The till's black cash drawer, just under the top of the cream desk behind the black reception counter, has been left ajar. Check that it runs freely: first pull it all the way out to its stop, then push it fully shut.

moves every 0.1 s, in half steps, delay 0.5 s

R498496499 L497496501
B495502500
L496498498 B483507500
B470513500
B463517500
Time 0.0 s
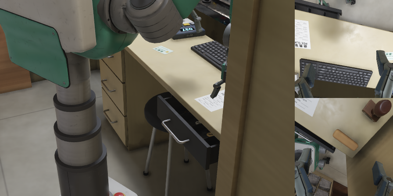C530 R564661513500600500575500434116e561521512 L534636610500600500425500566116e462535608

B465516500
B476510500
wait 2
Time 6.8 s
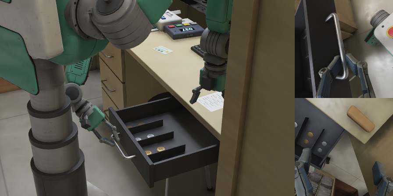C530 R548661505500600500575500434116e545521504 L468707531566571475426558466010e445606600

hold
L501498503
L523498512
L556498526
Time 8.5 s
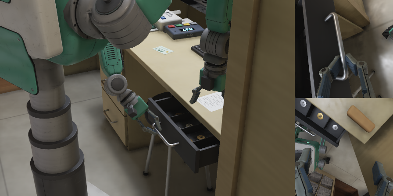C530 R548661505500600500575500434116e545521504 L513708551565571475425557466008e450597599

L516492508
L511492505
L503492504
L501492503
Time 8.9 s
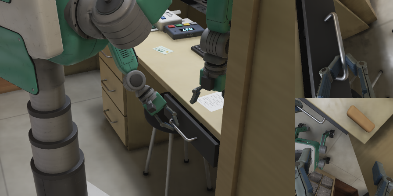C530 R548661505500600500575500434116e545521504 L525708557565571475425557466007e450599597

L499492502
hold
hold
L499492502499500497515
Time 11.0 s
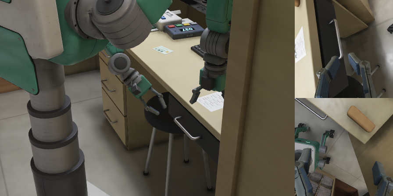C530 R548661505500600500575500434116e545521504 L506691561566571475426558466022e446580609

hold
hold
hold
hold
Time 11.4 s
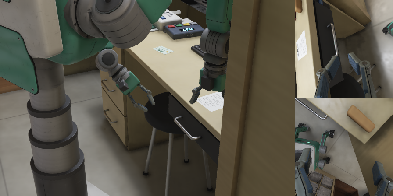C530 R548661505500600500575500434116e545521504 L500689560566571475426558466022e444578611

hold
hold
hold
hold
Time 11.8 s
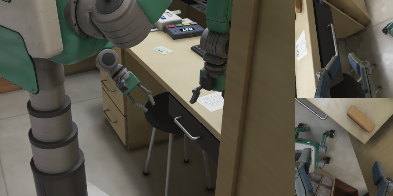C530 R548661505500600500575500434116e545521504 L500689560566571475426558466022e444578611

hold
hold
hold
hold
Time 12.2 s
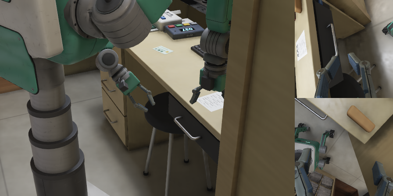C530 R548661505500600500575500434116e545521504 L500689560566571475426558466022e444578611

done
